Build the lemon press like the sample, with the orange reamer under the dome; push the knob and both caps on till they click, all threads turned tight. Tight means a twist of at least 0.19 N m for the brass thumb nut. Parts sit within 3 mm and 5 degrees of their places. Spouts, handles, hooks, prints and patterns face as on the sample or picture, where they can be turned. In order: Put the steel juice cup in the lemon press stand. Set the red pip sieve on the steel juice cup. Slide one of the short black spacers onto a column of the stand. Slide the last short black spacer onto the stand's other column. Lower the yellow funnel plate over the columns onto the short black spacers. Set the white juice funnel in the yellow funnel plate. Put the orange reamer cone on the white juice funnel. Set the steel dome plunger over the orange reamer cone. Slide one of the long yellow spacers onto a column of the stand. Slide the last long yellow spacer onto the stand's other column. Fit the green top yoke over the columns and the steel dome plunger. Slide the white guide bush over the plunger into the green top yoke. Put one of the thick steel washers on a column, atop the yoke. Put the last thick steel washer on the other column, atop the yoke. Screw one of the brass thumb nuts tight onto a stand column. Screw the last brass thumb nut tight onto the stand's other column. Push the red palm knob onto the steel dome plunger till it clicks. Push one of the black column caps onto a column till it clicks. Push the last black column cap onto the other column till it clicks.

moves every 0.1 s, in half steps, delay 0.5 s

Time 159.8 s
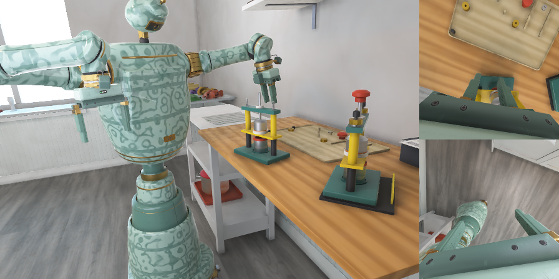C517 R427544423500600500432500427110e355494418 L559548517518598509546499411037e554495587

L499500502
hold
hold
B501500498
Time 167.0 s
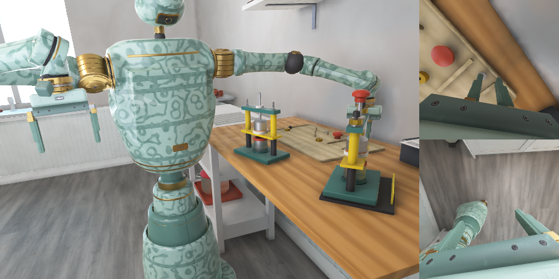C517 R412544403500600500411500454110e343494423 L643585506502600503575500433028e587508545

L496496505503530497500
L497498503503522499500
L497498501501514498500
hold
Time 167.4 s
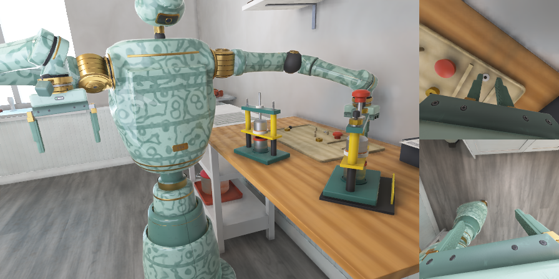C517 R413544403500600500411500454110e343494423 L642585507507600505554500416028e586507549

L499498502500502500500
hold
hold
hold
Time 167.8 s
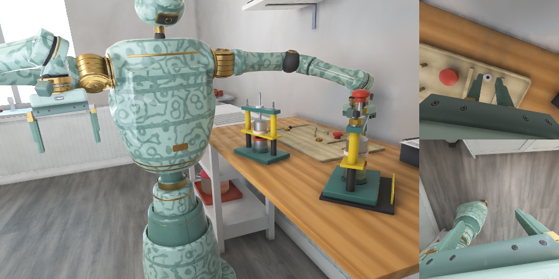C517 R413544403500600500411500454110e343494423 L641584507509599505535502406028e585507551

hold
L496512501499500497500
L494526500
L496528501
L498522499
L500512500
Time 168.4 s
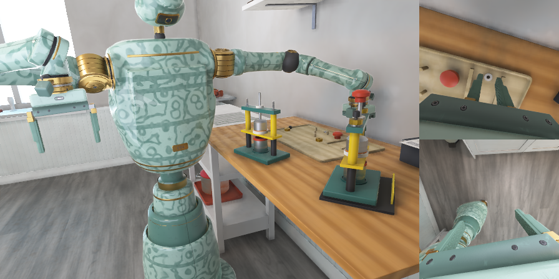C517 R413544403500600500411500454110e343494423 L641584508510599505533502406028e585507551

hold
hold
L500498500500500500472
hold
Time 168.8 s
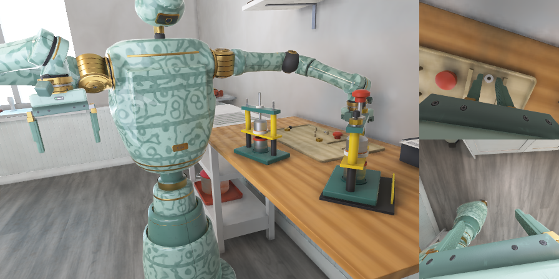C517 R413544403500600500411500454110e343494423 L640589508511599505533501406028e585508551

hold
hold
hold
hold
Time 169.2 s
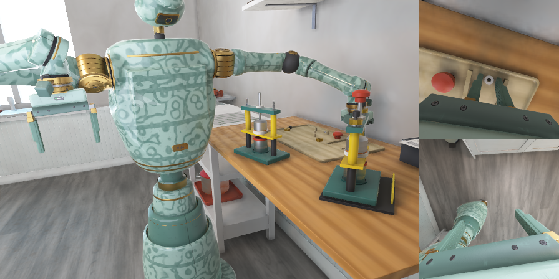C517 R413544403500600500411500454110e343494423 L640590508511599505533501406026e585508551

L496476499
L485452495
L456444480500504500500
L427450466500508500500
L411452458499508502500
L407454457499508502500
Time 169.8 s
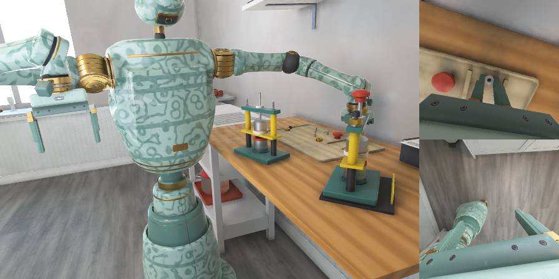C517 R413544403500600500411500454110e343494423 L640588507511599505533501406019e585507551

L407456457499510502500
L405456456499510502500
L406454454501508503500
L408454455501508503500
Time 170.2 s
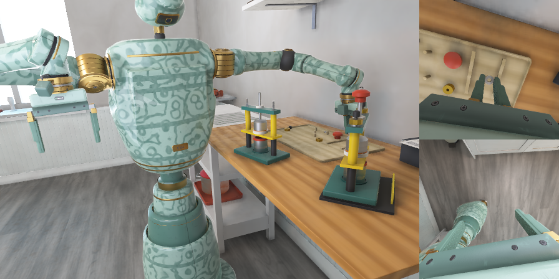C517 R413544403500600500411500454110e343494423 L627577501512599503529500404019e583505558

L408456455501510503500
L405456456499510502500
L405456456499508502500
L405456456501508503500e519494447
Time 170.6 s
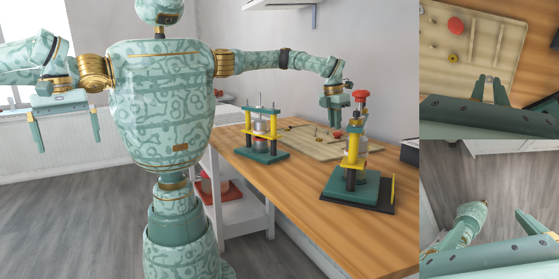C517 R413544403500600500411500454110e343494423 L607567491512599502523499403019e582504559

L406456454501510503500e520486437
L406454454499510502500
L405454456500508500500
L407454457502508501500
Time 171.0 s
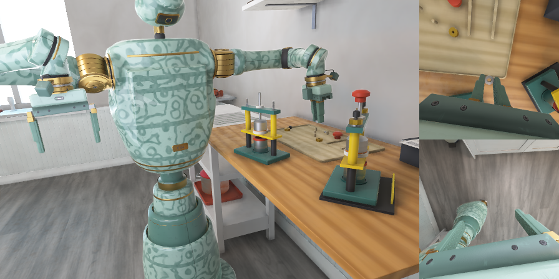C517 R413544403500600500411500454110e343494423 L588557482512599501517499401019e584504553

L408454455501510503500
L408454455499510502500
L405454456499508502500
L405456456499508502500
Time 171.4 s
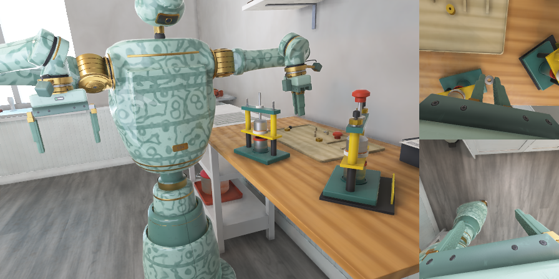C517 R413544403500600500411500454110e343494423 L568548472512599500511499401019e588500539

L407456457501510503500
L407456457501510503500
L407462457499508502500
L415474460499508502500
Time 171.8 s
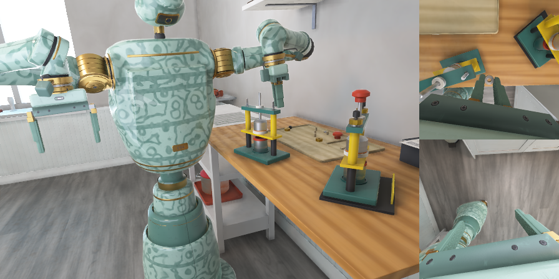C517 R413544403500600500411500454110e343494423 L548538462512599499504499400019e587492518

L442498471499506502500
L473520486
L492520497
hold
